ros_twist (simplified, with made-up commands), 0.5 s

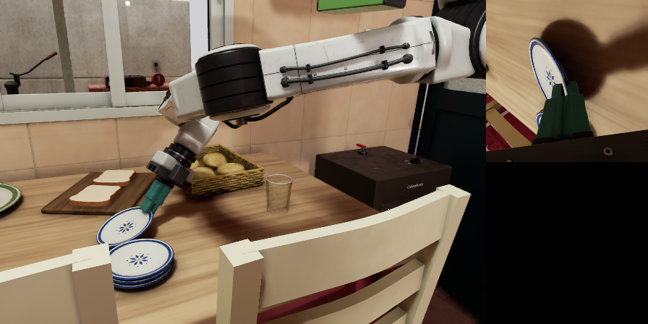R 808 327 56, -1 64 -77, -3 -77 -64, 4. Camera 157 609 386, 72 -62 -31, -65 -76 2

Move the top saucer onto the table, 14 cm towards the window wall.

twist: {linear: {x: 0.005, y: -0.014, z: -0.048}, angular: {x: 0.00, y: 0.00, z: 0.00}}
gripper: {position: 0.004}
